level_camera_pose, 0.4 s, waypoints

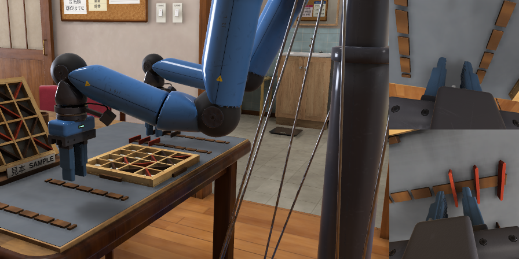R -130 348 1429, 0 100 0, -88 0 47, 27. L -260 318 919, 0 100 0, 47 0 88, 26. Base. Camera 1120, 0 23 97, 100 -1 0
R467587607500600500412500547027 L435580480500600500547500588026 B500500500

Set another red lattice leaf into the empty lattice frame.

R467593607500600500412500547027
